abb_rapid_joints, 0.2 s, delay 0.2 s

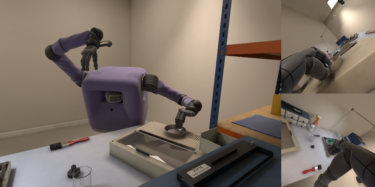R joints 141 10 -74 95 -91 106 -95, 476 8 368, 0 0 -100, 100 0 0, 83, tips 17 -11 104, 26 92 107, 7 92 107. L joints 143 137 -124 124 121 -38 -57, 414 454 84, 58 -28 -76, -70 31 -64, 0, tips 17 -35 104, 26 -47 106, 7 -47 106. Torso joints 157. Camera 1187 416 390, -96 -21 -18, -21 98 2
T_ROB_R: MoveAbsJ [140.7,10.2,-73.5,95.3,-91.0,106.2,-95.4], vmax, fine, tool0;
T_ROB_R: g_MoveTo 82.6;
T_ROB_R: Set_thumb [16.7,-10.8,104.2];
T_ROB_R: Set_index [26.3,91.8,106.6];
T_ROB_R: Set_middle [7.2,91.8,106.6];
T_ROB_L: MoveAbsJ [142.6,137.0,-123.8,124.0,120.9,-38.1,-56.6], vmax, fine, tool0;
T_ROB_L: g_MoveTo 0.0;
T_ROB_L: Set_thumb [16.6,-34.9,104.5];
T_ROB_L: Set_index [26.3,-46.5,106.3];
T_ROB_L: Set_middle [7.2,-46.6,106.3];
Set_torso [157.2];

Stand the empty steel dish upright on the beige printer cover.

T_ROB_L: MoveAbsJ [142.4,136.9,-123.4,124.2,120.9,-38.0,-56.2], vmax, fine, tool0;
T_ROB_L: g_MoveTo 3.3;
T_ROB_L: Set_thumb [16.7,-30.6,104.8];
T_ROB_L: Set_index [26.3,-51.2,106.8];
T_ROB_L: Set_middle [7.2,-51.2,106.8];
